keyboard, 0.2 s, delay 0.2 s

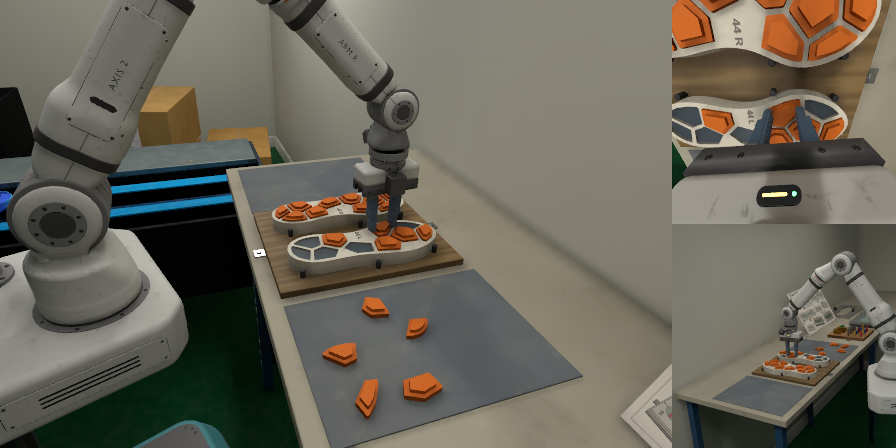R 96 411 728, -1 100 1, 92 0 39, 33. Base. Camera 456, 1 50 87, 100 -2 0

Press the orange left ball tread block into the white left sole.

> r1 x5
